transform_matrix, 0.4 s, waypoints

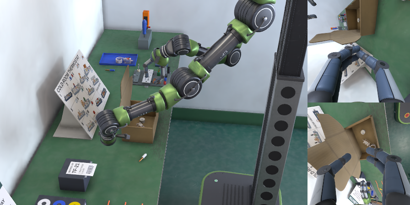R 511 101 1078, 33 3 -95, -92 23 -31, 36, tips 0 -27 145, 12 26 147, -12 26 147. L 616 411 978, 9 -89 -45, 10 45 -88, 0, tips 0 3 144, 12 -5 146, -12 -5 146. Base. Camera 170 1815 2068, 16 -82 -54, -98 -19 0
right matrix: -0.210 -0.922 0.325 0.511 -0.973 0.231 0.026 0.101 -0.099 -0.311 -0.945 1.078; gripper: 0.036; thumb: 0.000 -0.027 0.145; index: 0.012 0.026 0.147; middle: -0.012 0.026 0.147
left matrix: -0.990 0.103 0.094 0.616 -0.037 0.454 -0.890 0.411 -0.134 -0.885 -0.446 0.978; gripper: 0.000; thumb: 0.000 0.003 0.144; index: 0.012 -0.005 0.146; middle: -0.012 -0.005 0.146
base: 0.000 0.000 0.000

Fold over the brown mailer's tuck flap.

right matrix: -0.219 -0.920 0.324 0.543 -0.971 0.238 0.022 0.103 -0.098 -0.310 -0.946 1.131; gripper: 0.022; thumb: 0.000 -0.020 0.145; index: 0.012 0.018 0.147; middle: -0.012 0.019 0.147
left matrix: -0.982 0.119 0.143 0.616 -0.063 0.510 -0.858 0.380 -0.175 -0.852 -0.494 0.978; gripper: 0.001; index: 0.012 -0.003 0.146; middle: -0.012 -0.003 0.146
